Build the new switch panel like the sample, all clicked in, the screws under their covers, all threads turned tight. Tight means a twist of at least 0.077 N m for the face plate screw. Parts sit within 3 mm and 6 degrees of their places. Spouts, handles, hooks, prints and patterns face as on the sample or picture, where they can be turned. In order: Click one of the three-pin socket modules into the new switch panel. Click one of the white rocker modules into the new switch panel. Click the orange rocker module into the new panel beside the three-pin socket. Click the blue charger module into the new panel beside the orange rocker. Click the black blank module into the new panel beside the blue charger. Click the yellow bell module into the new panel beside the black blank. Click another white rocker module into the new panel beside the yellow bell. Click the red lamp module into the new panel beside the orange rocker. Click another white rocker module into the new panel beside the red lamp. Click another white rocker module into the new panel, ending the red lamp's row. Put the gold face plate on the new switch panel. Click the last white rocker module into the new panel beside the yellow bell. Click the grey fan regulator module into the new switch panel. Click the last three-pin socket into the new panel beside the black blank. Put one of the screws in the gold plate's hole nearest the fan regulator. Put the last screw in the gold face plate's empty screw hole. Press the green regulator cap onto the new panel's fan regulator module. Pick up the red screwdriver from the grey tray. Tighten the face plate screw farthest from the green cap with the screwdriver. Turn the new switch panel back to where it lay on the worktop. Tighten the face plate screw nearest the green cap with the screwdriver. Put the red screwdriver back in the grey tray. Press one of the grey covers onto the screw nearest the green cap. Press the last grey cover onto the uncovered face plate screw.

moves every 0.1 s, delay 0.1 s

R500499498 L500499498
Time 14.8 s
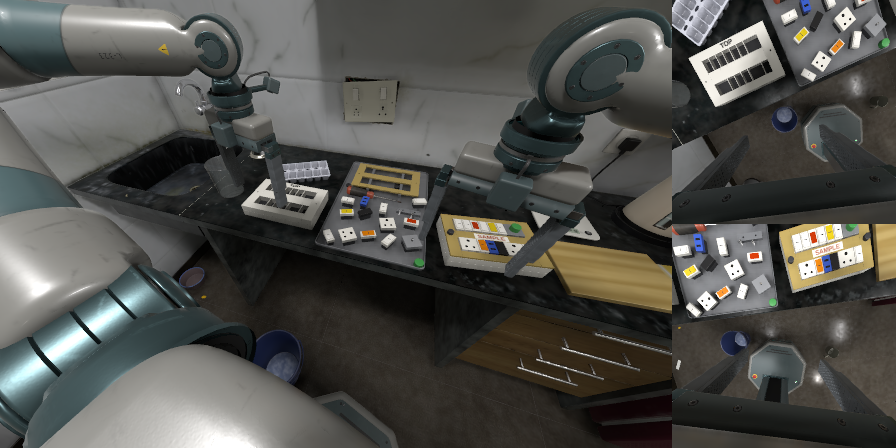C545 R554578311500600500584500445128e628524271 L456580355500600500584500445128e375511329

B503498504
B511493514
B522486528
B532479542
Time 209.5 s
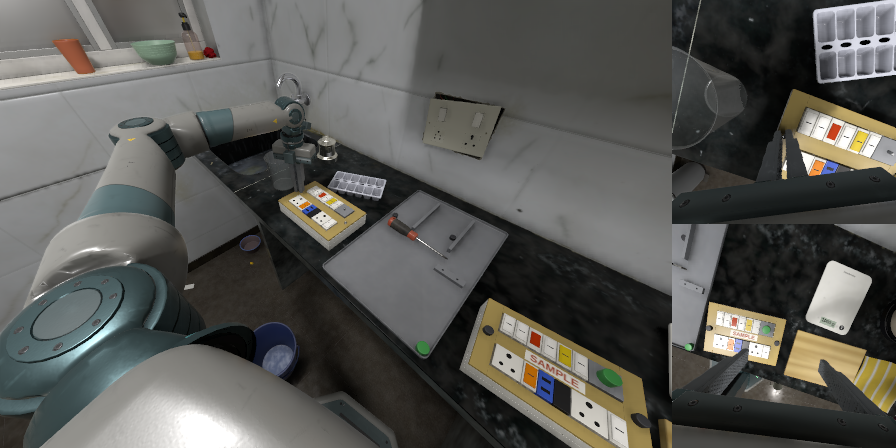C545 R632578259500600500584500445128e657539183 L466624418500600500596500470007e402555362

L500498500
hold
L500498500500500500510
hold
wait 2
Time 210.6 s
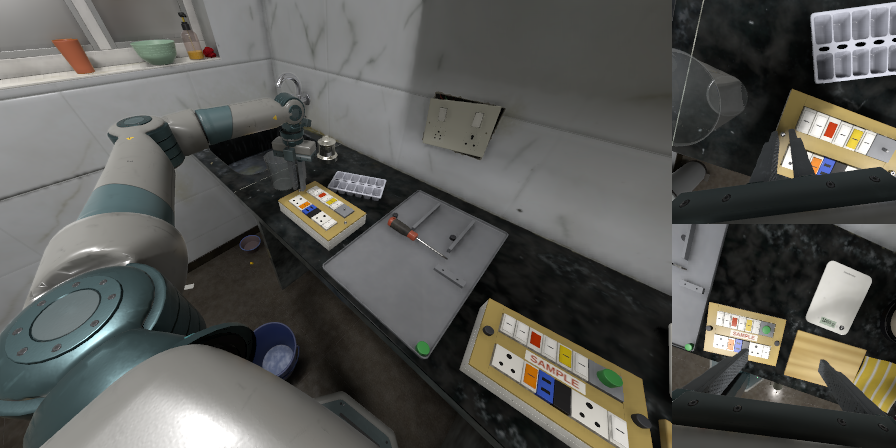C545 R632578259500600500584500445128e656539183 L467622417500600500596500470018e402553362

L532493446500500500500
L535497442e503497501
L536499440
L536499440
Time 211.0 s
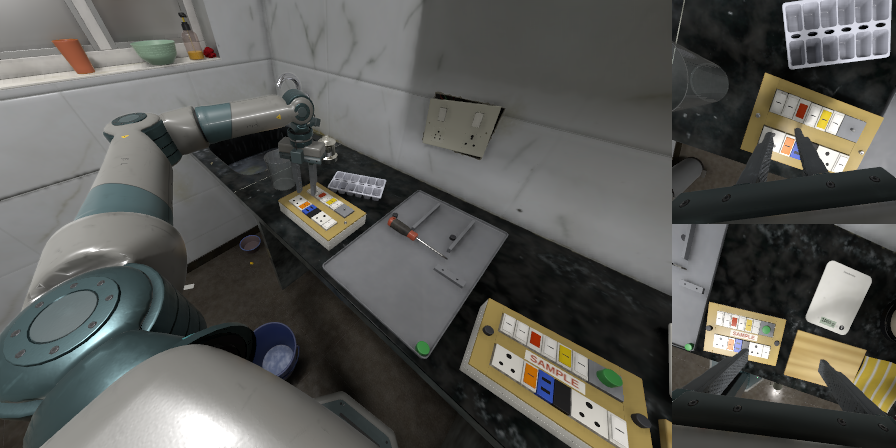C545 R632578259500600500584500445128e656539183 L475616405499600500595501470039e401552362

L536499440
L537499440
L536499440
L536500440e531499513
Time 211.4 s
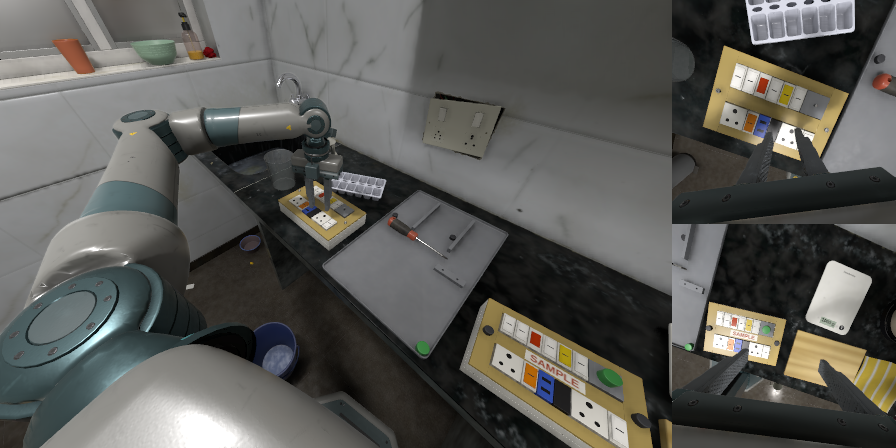C545 R632578259500600500584500445128e656539183 L488616383499600501596501470039e406552364

L536499440e535498514
Re500500502 L536499440e539496515
L536499440e545496514
L536500441
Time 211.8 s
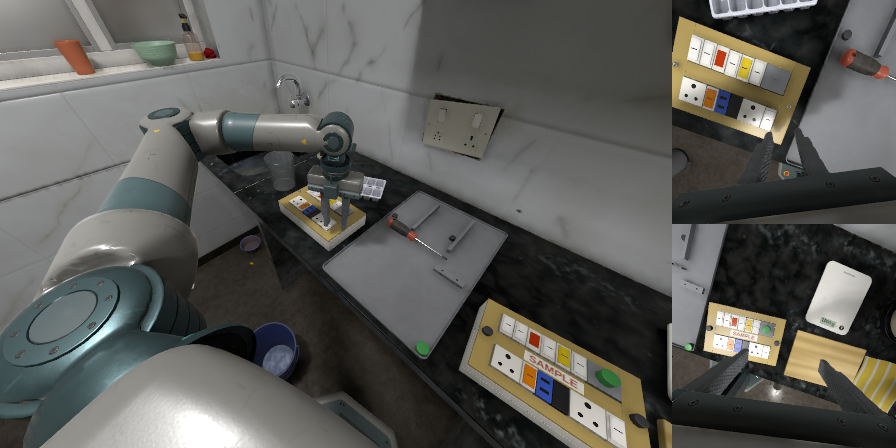C545 R632578259500600500584500445128e656539183 L501617363499600501596501470039e416552369

L536499441
L536498441
L535499440
L535500441
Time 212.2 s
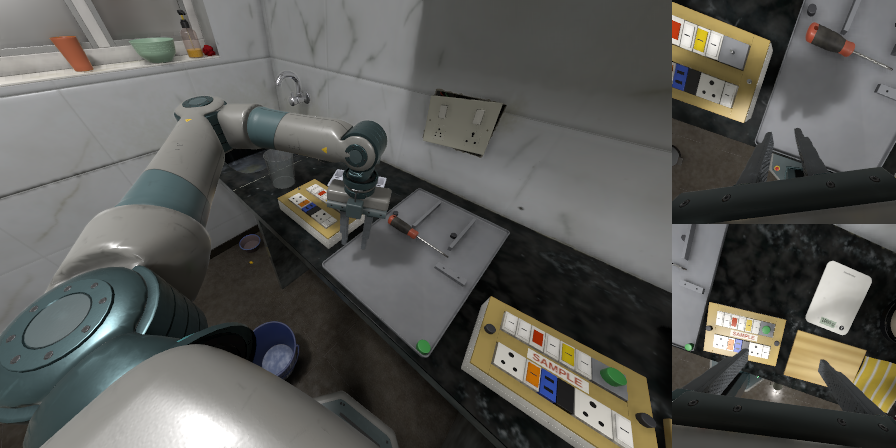C545 R632576259500600500584500445128e656538183 L513614344499600501596501470039e434548373

L535500441
L536500441
L535499441
L535499441e575496490
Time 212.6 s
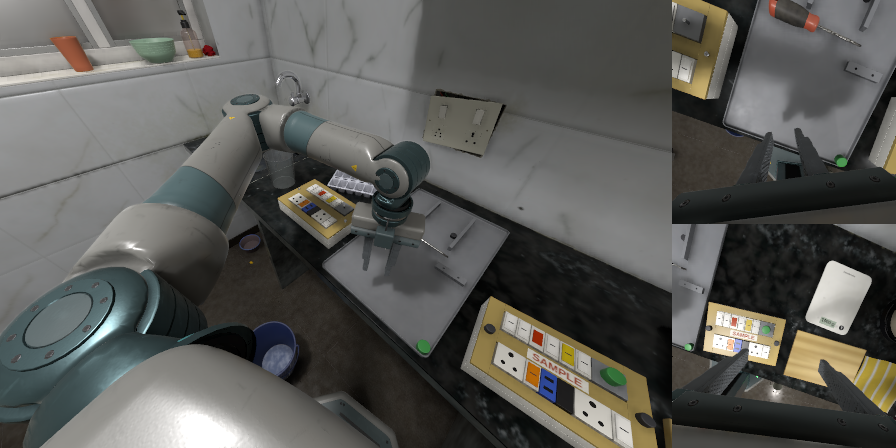C545 R632576259500600500584500445128e656538183 L525614324499600500596501470039e457547374

L535501441
L535504441
L533512443
L531520448
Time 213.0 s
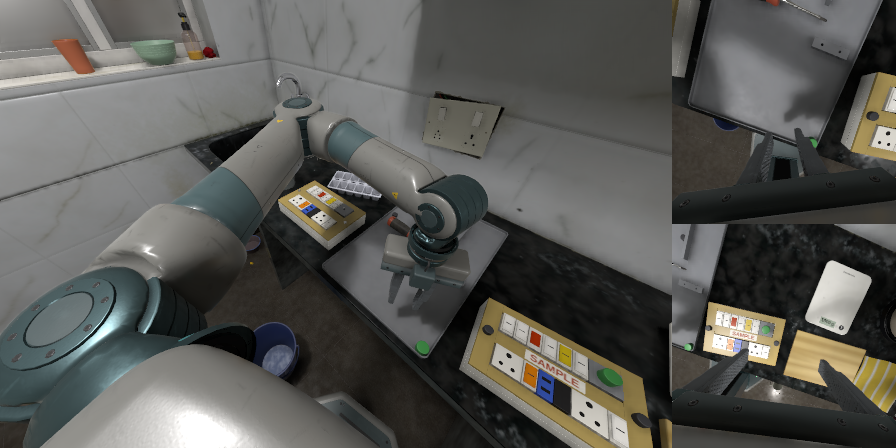C545 R632578259500600500584500445128e656539183 L537616305499600500596501470039e484548370

L523529461
L513533475
L505525488
hold
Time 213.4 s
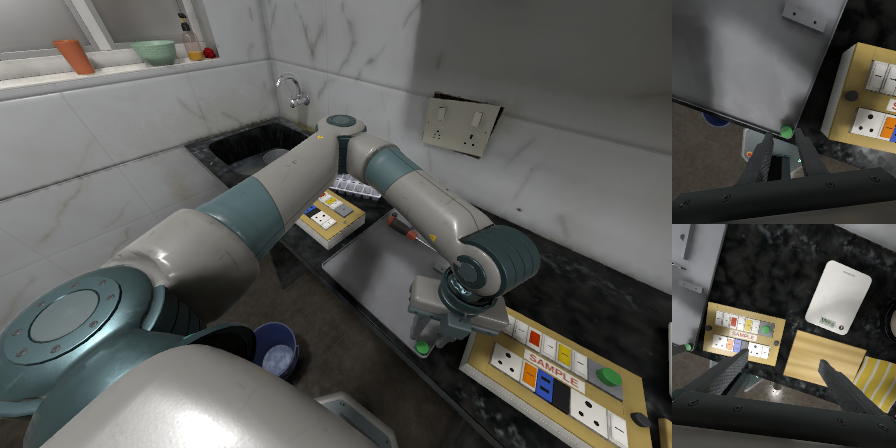C545 R632578259500600500584500445128e656539183 L545625290499600500596501470039e501555362

hold
hold
L499500500
hold
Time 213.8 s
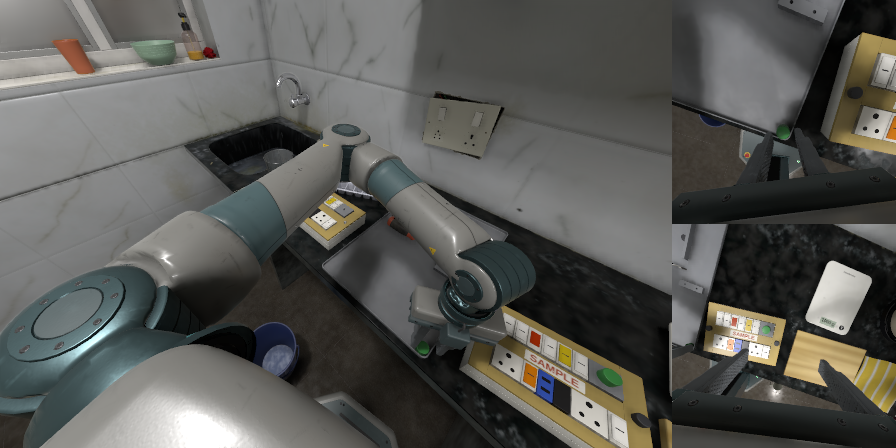C545 R632577259500600500584500445128e656539183 L546628289500600500596500470039e503558362

hold
hold
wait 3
L498505500
L497510500500500499500
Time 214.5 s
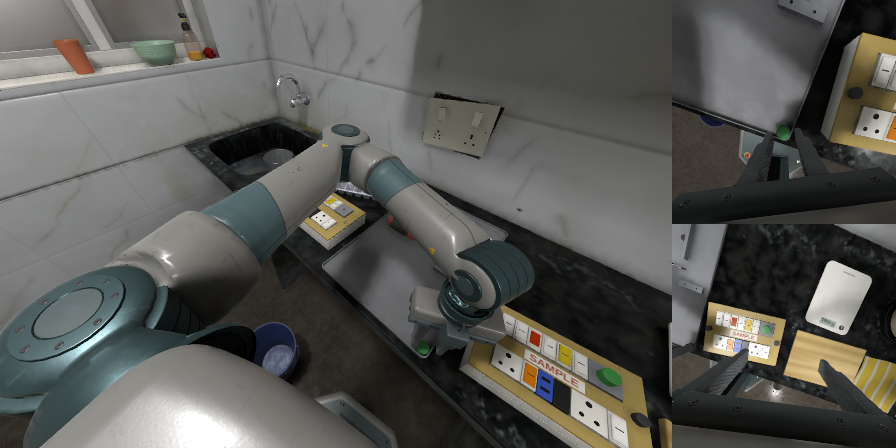C545 R632577259500600500584500445128e656539183 L546628289500600500596500470039e502558362

L497514500
L497513500
L498509500
hold
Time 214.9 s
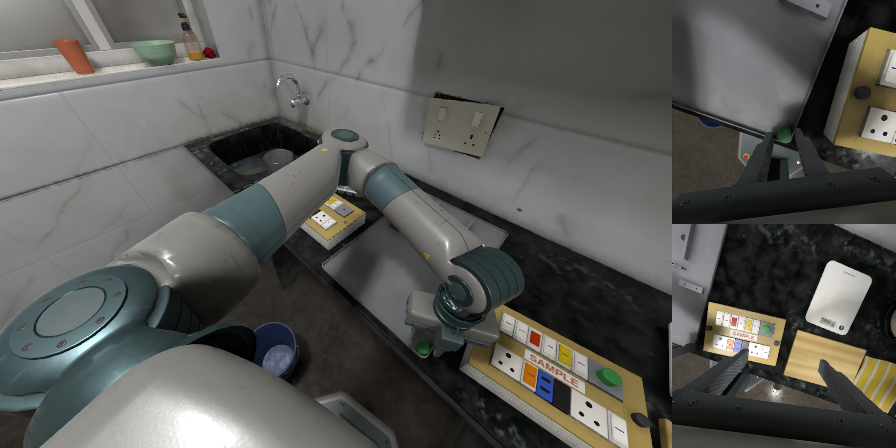C545 R632577259500600500584500445128e656539183 L546632289500600500596500470039e502561362

hold
hold
L499499499500500500461
hold
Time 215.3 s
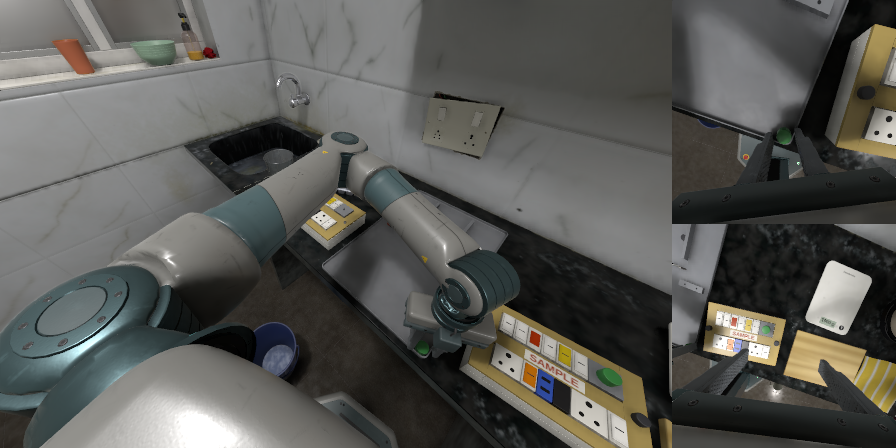C545 R632577259500600500584500445128e656539183 L546633289500600500596500470039e502562362

hold
hold
L499491500e500490501
L498476500
L498460502
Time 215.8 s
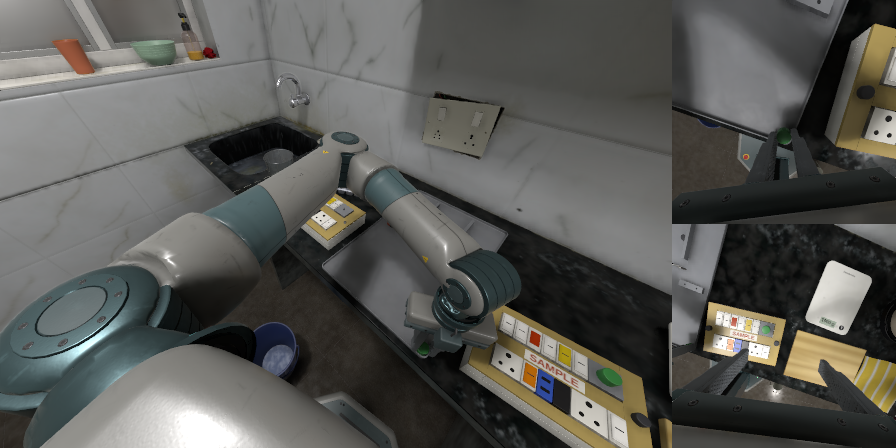C545 R632577259500600500584500445128e656539183 L546633289500600500596500470025e502561362

L496448506
L491450519
L484462537
L478477551500499501500
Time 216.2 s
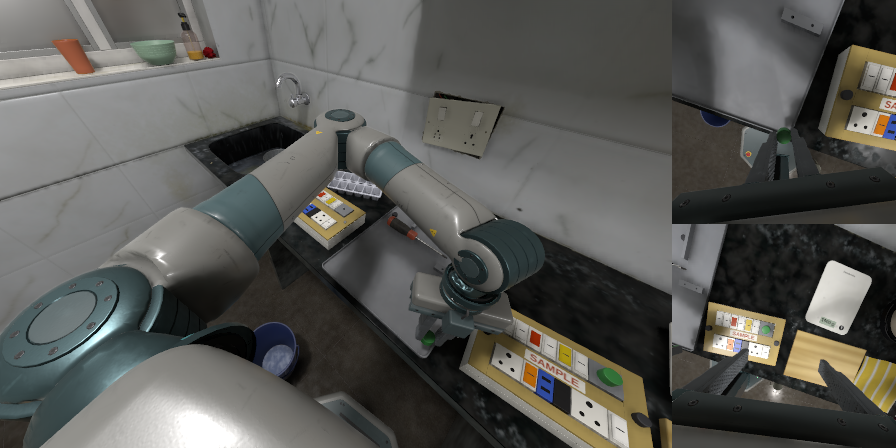C545 R632577259500600500584500445128e656538183 L545620291501600500596499470025e499549363

L475489560
L475494563
L475498563e432500517
L475499563e435500512
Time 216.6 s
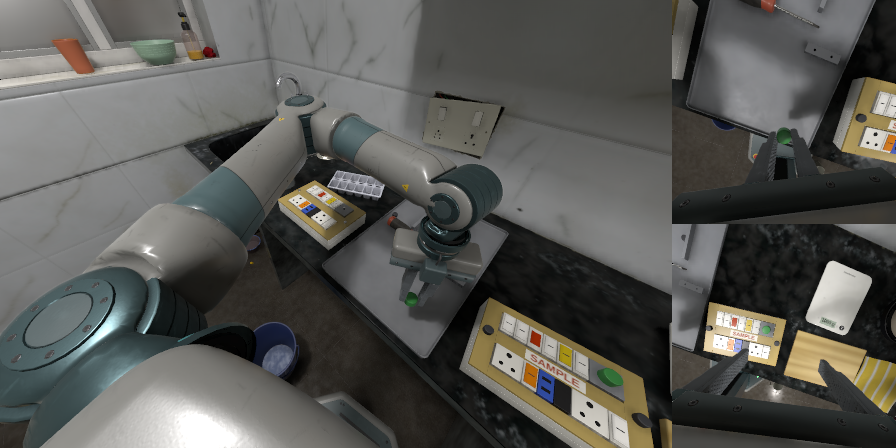C545 R632577259500600500584500445128e656538183 L539612307500600499596500471025e479547371

L474499563
L474499563
L474499563
L474500563
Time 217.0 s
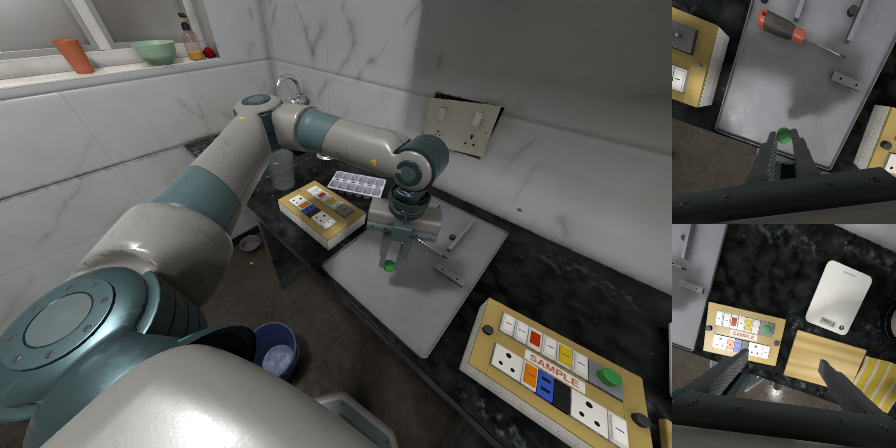C545 R632578259500600500584500445128e656539183 L531612328500600499596500471025e457548374

L474500563501499500500
L474500563
L474499563
L474499563e466500495
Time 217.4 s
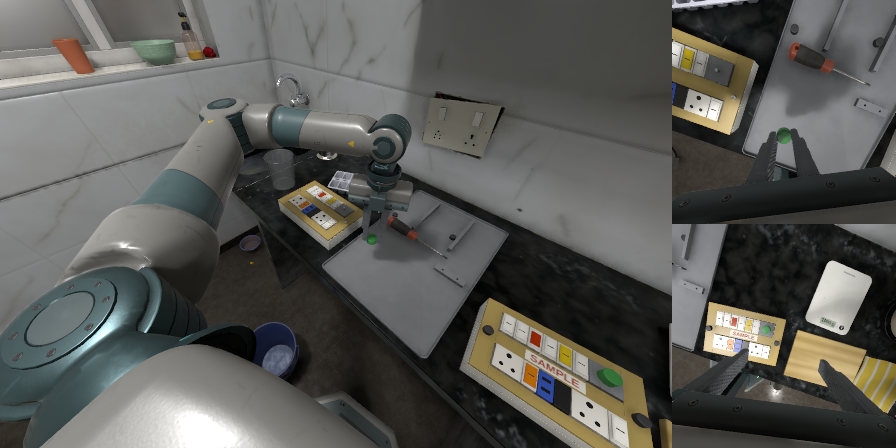C545 R632577259500600500584500445128e656539183 L522612352500600499596500472025e440550374

L474499563e471500495
L475500563e474498495
L475501562e481502496
L477503557e486504497
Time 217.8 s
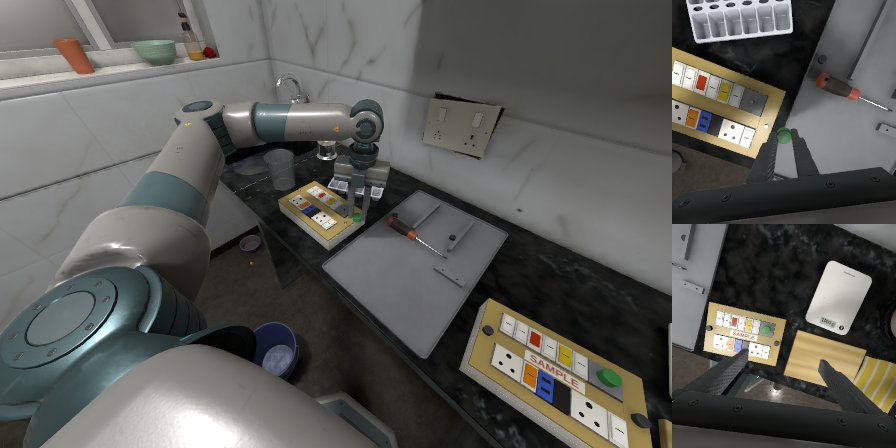C545 R632578259500600500584500445128e656539183 L514613373500600499596500472025e429550372

L480508548501499500500e491506498
L486509534
L492507518
hold
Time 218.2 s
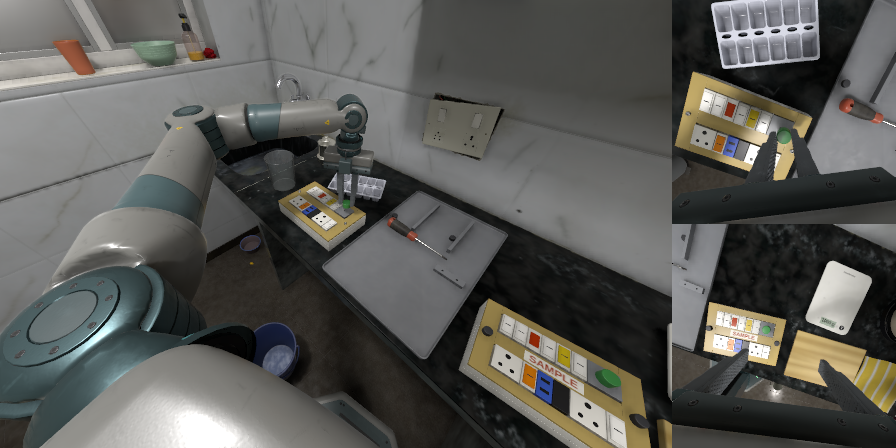C545 R632578259500600500584500445128e656539182 L508615389500600499596500472025e425552371

L499500501
hold
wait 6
L499502496
L498505493
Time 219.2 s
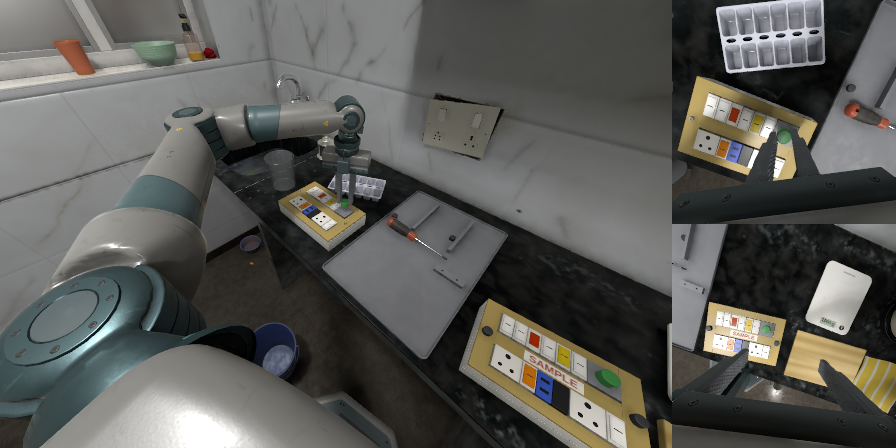C545 R632578259500600500584500445128e656539182 L507617392500600500596500473025e424552371

L498507493
L498508495
L499509497
L499510499
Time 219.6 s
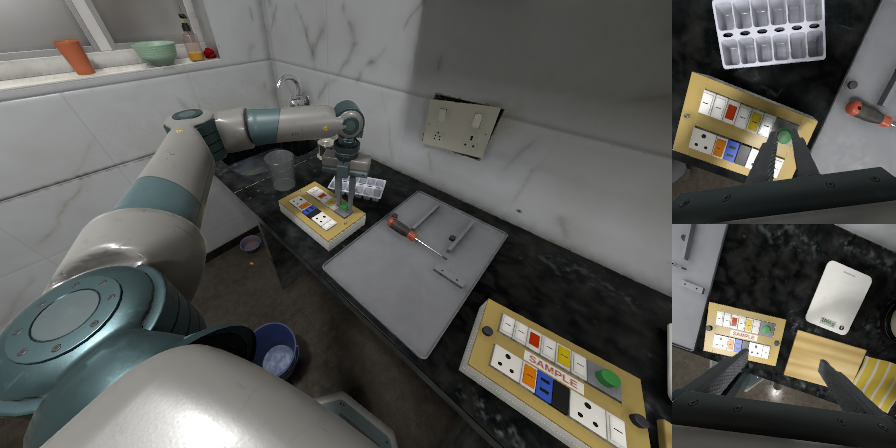C545 R632578259500600500584500445128e656539183 L507619390500600500596500473025e424553371

hold
hold
hold
L499501499500500499511
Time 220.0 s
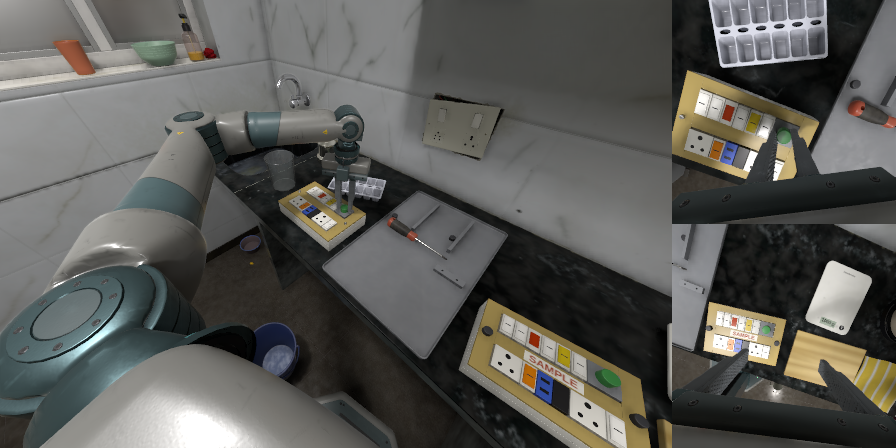C545 R632578259500600500584500445128e656539183 L507621390500600500596500473025e424555371

hold
hold
hold
L500497499
L500492499
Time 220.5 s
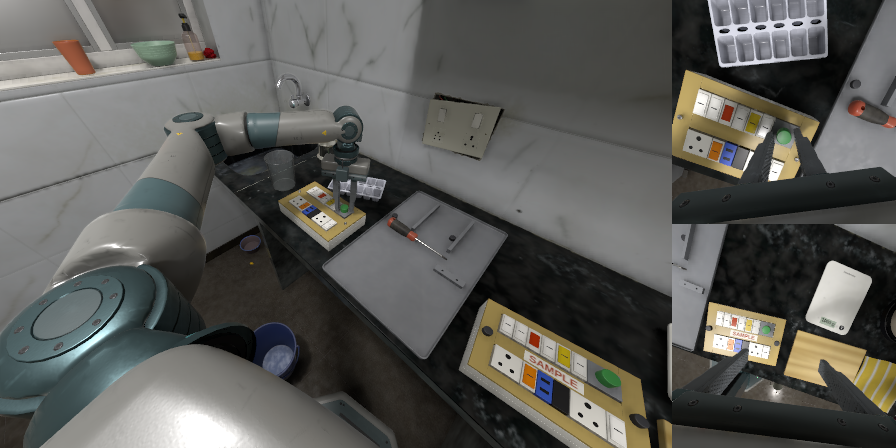C545 R632578259500600500584500445128e656539182 L506622390501600500596499473036e423555371

L500486500
L499487500
L499491499500500501500
hold
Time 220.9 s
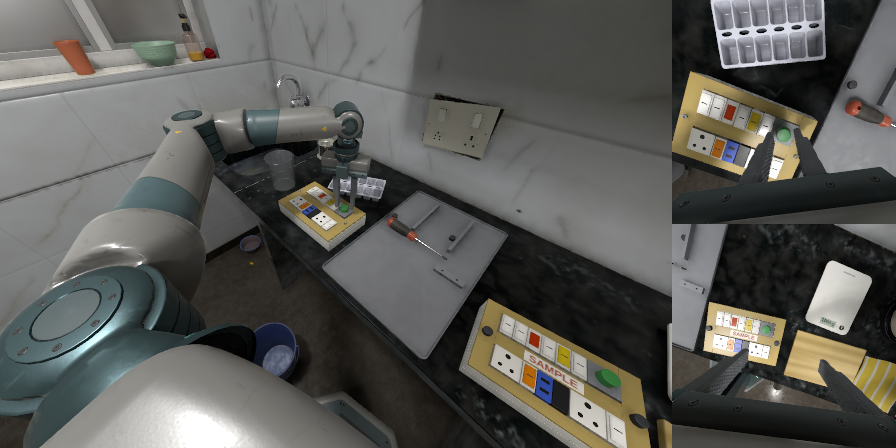C545 R632578259500600500584500445128e656539183 L507619390501600500596499473036e423554371

hold
hold
hold
L499499499500500500464
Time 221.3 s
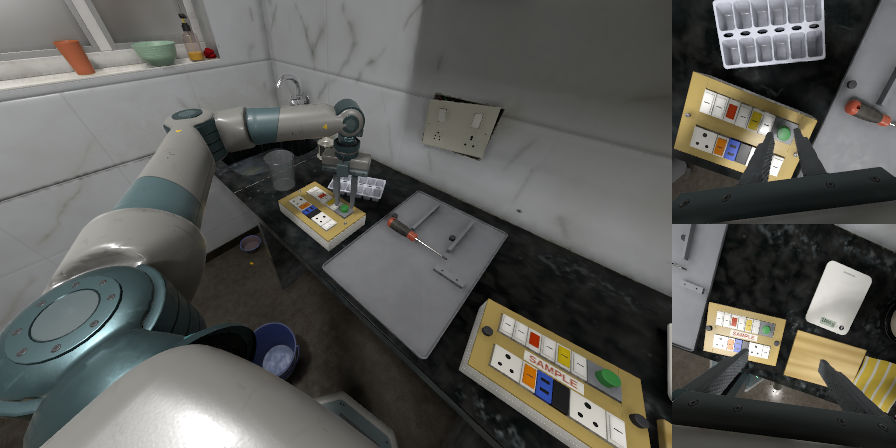C545 R632578259500600500584500445128e656539182 L506618390500600500596500473036e424553371

hold
hold
hold
L499502500
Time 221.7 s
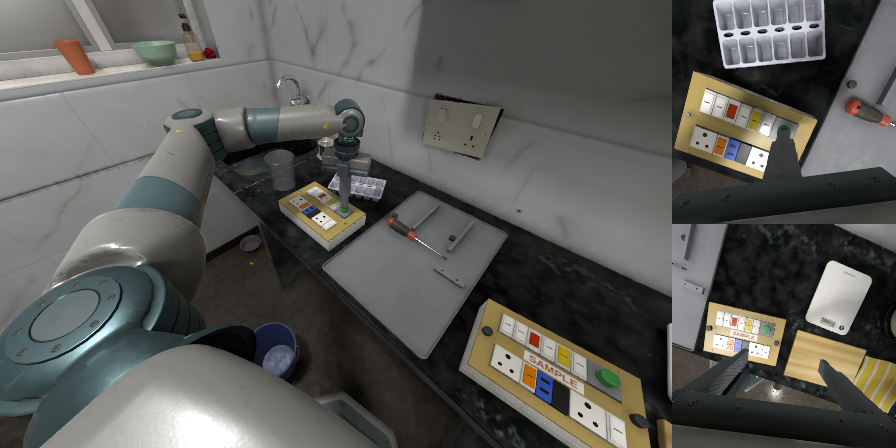C545 R632578259500600500584500445128e656539182 L506618390499600500596500473000e424553371

L499508500
L499514500
L499517499
L499519499
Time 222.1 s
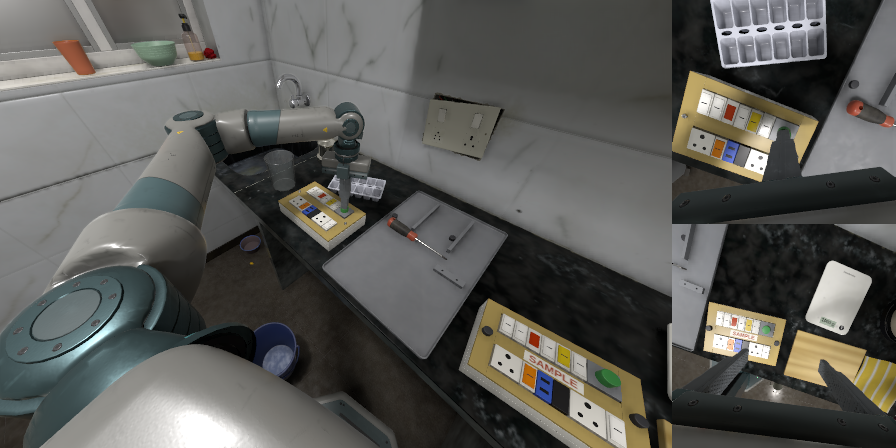C545 R632578259500600500584500445128e656539183 L507620390500600500596500473000e424554371

L499525499
L499528499
hold
hold
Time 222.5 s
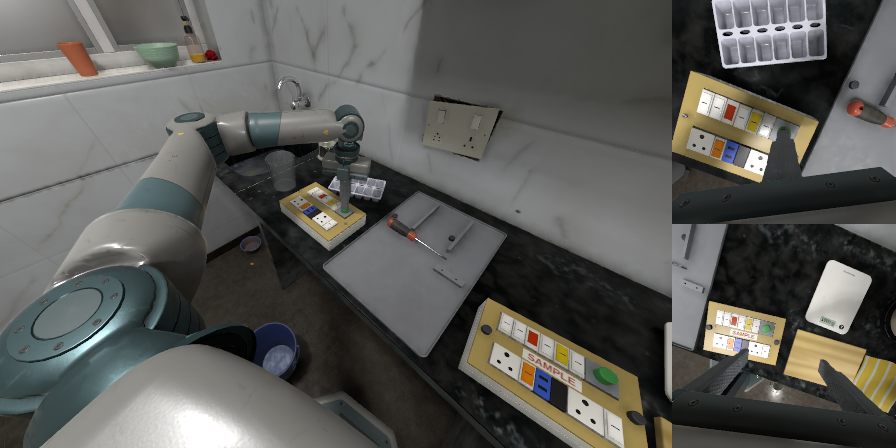C545 R633579260500600500584500445128e657539185 L507621392500600501596500473000e424555373

hold
R490502517500507500460 L499512499
R480505532500514499460 L499498499
R470508548501521499460 L499485499
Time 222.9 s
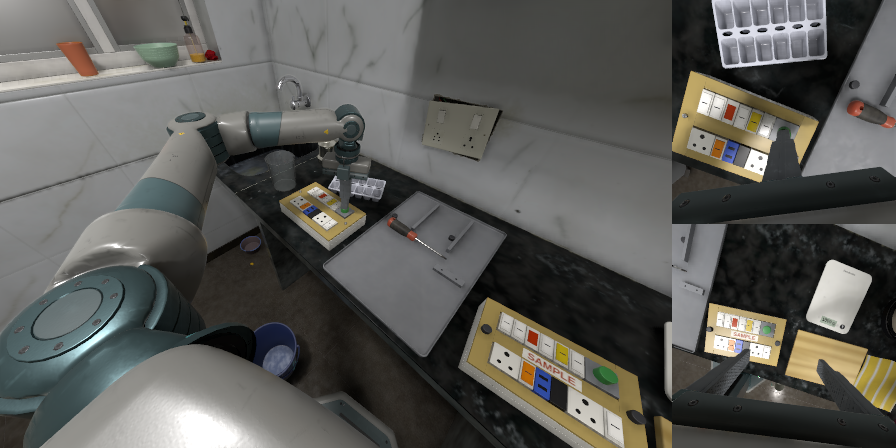C545 R631579262500600500581500442107e657539186 L507620392499600501596501473000e425555373

R464509555501525499460 L499471499
R460509556502527499462 L499455498e499476499
R458510557503528499500e495489570 L498448497e501474499
R459511558503529499500e491489570 L499452497
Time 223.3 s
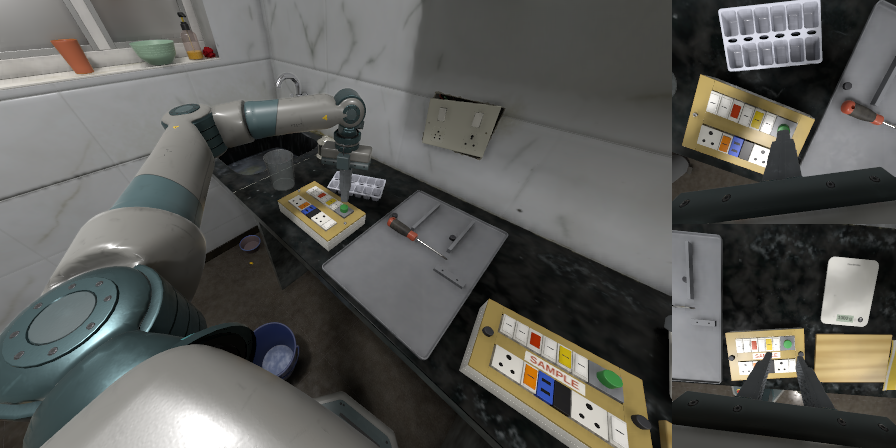C545 R620582278501600500562499421044e657535202 L506610390500600500596500473000e424551371

R460511560503529500500e487489570 L500460499
R460512561502529501500e484494570 L500475499
R460512561503528501500e480495568
R459512560503528501500 L499495499
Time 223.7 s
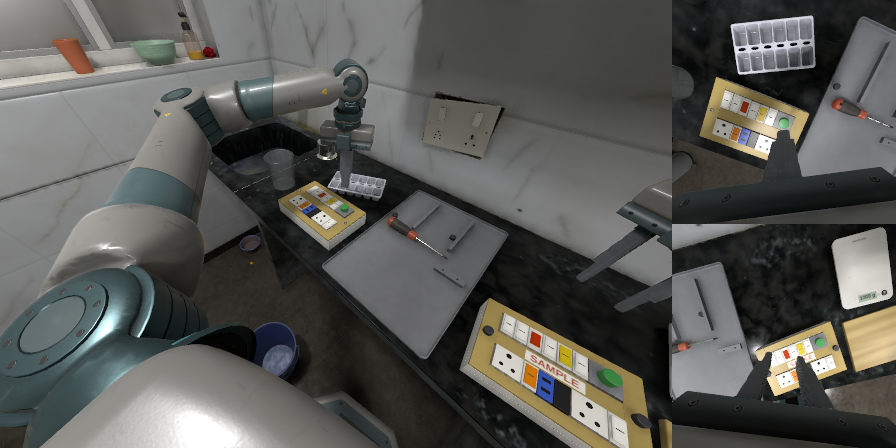C545 R608585296502600502537501407044e654532226 L507599390500600500596500473000e425544371

R459512560503528501500
R459512559502528502500
R460512560502528502500
R460512560502529503500e465501558
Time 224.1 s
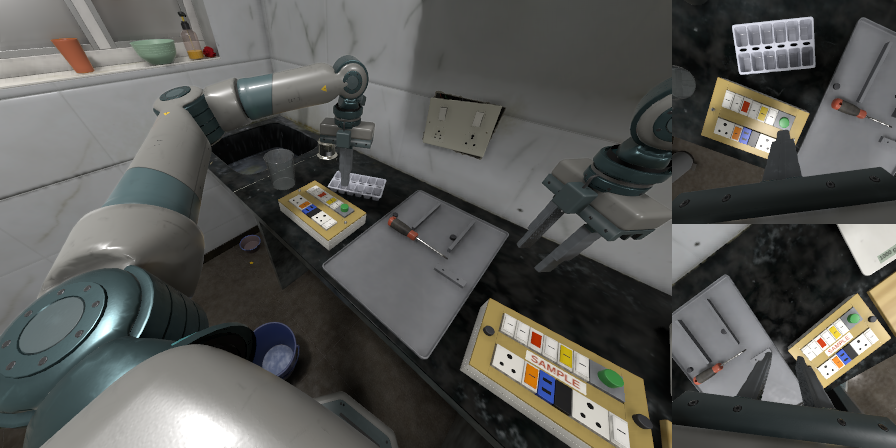C545 R593589319502600503501503400044e645530248 L506597390500600500596500473000e425543370

R460511560502529503500
R460511559502529503500
R460511559502528503500
R460512559501528503500
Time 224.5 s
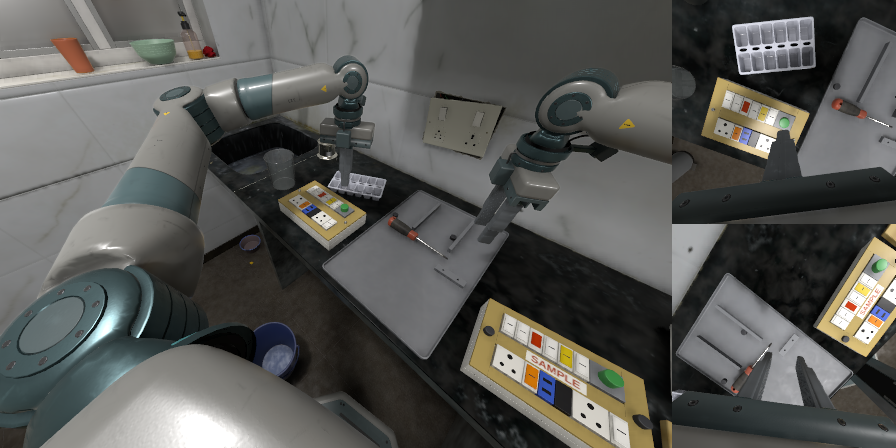C545 R581593337500600503472503404044e633530267 L506598390500600500596500473000e425543370

R461514559501528503500
R463521557501527503500
R466530552501525503500
R473545540501520503500
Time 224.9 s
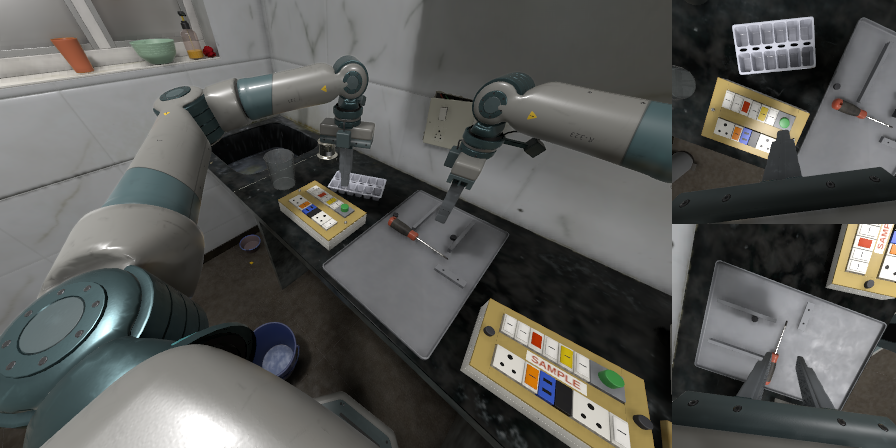C545 R567599359498600503440501420044e617533283 L507598390500600500596500473000e425543370

R482555528501514502500
R491558515
R497552507
R500534501
